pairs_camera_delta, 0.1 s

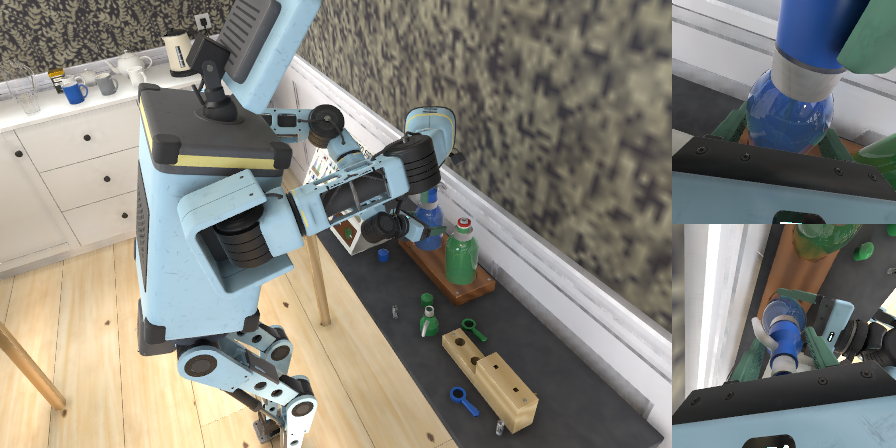R 257 -88 1273, 11 78 61, -51 57 -64, 57. L 275 -5 1343, 79 -7 61, 57 46 -68, 83. Base. Camera 941, -11 -79 -61

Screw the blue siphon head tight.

R: position x=+0 y=+0 z=+0 grip=+33 | L: position x=+0 y=+0 z=+0 rotation rx=+0.2 ry=-0.1 rz=+0.1 grip=-10 | base forward=+0 left=+0 turn_left=+0.0
